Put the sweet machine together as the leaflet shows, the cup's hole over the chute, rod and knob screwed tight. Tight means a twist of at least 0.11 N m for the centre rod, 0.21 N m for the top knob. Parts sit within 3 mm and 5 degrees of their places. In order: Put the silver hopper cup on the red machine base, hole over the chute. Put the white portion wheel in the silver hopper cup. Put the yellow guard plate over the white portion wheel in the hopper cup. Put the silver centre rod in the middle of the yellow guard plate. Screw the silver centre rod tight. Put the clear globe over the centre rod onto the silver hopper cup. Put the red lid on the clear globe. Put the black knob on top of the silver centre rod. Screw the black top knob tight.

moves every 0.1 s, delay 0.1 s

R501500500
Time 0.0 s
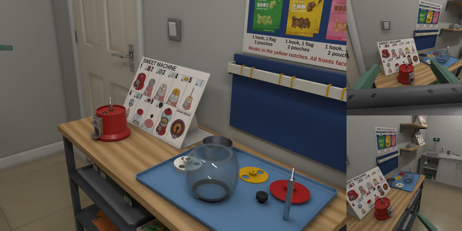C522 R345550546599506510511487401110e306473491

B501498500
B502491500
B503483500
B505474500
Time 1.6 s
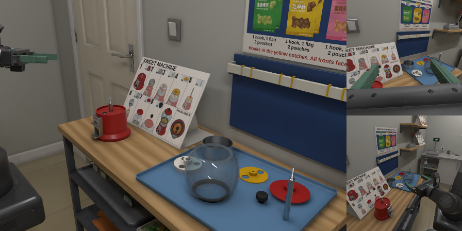C522 R406550501599506511511487402110e363473448

B513441501
B512446500
B510452500
B509458501
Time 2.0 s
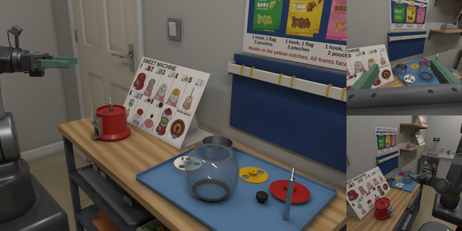C522 R427550485599506511512487402110e385473432

B508465501
B506472500
B504480500
B502489500
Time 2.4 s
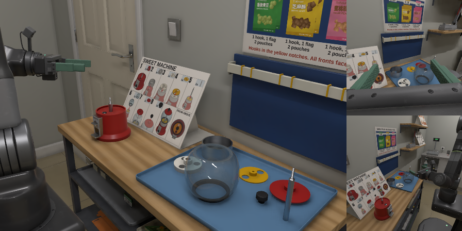C522 R439550476599506511512487402110e398473422

hold
hold
hold
hold
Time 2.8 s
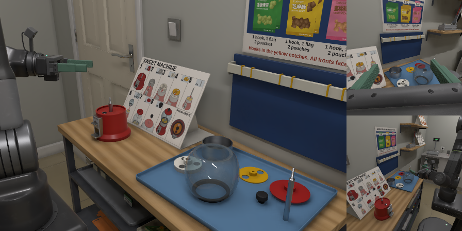C522 R439550475599506511512487402110e401473420

hold
R514498502501501504460
R528497504501502508460
R539503506502504511460
R545512508503504514500
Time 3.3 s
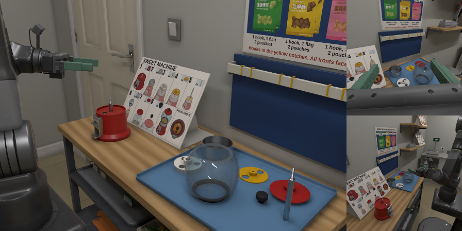C522 R445549476599512509511488401110e404472417

R546518508503504516500
R544520507503504517460
R541520507503505517466
R538520507503505517500
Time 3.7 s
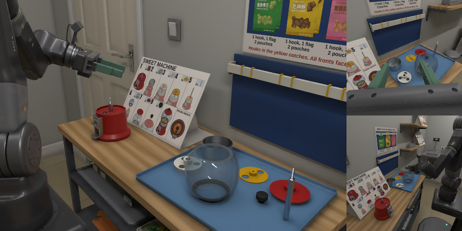C522 R465556480594534503505494400056e409472415

R536520507504504517500
R535520506504504517500
R534520506503505517500
R533520506503505517500
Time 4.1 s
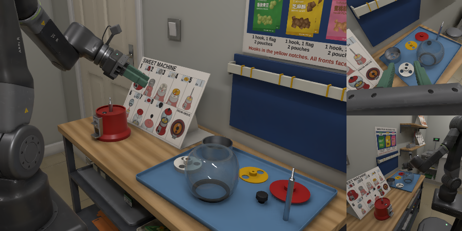C522 R481566482582557499498500400040e413472419

R532520507503505517500
R531520506503505517500
R531520506503505517500
R531520506503505517500
